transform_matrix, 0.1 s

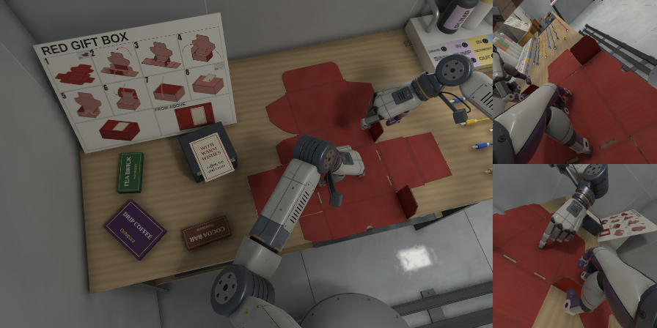R 610 -100 61, 0 13 -99, -2 99 13, 30, tips 16 16 107, 16 77 107, 7 44 74, -10 40 66, -21 39 60. L 506 22 12, 1 1 -100, -2 100 1, 73, tips 15 13 122, 15 -107 123, 6 -43 74, -10 -40 66, -21 -39 60. Base. Camera 251 338 921, 36 -9 -93, -23 -97 0
right matrix: -1.000 -0.015 -0.002 0.610 -0.015 0.992 0.126 -0.100 0.001 0.126 -0.992 0.061; gripper: 0.030; thumb: 0.016 0.016 0.107; index: 0.016 0.077 0.107; middle: 0.007 0.044 0.074; ring: -0.010 0.040 0.066; little: -0.021 0.039 0.060
left matrix: -1.000 -0.022 0.009 0.506 -0.022 1.000 0.006 0.022 -0.009 0.006 -1.000 0.012; gripper: 0.073; thumb: 0.015 0.013 0.122; index: 0.015 -0.107 0.123; middle: 0.006 -0.043 0.074; ring: -0.010 -0.040 0.066; little: -0.021 -0.039 0.060
base: 0.000 0.000 0.000

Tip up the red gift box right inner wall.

right matrix: -1.000 -0.015 -0.006 0.594 -0.015 0.994 0.109 -0.137 0.005 0.109 -0.994 0.075; gripper: 0.029; thumb: 0.016 0.016 0.106; index: 0.016 0.078 0.108
left matrix: -1.000 -0.014 0.000 0.505 -0.014 1.000 0.000 0.022 0.000 0.000 -1.000 -0.004; gripper: 0.058; thumb: 0.010 0.007 0.122; index: 0.017 -0.113 0.120; middle: 0.007 -0.043 0.074
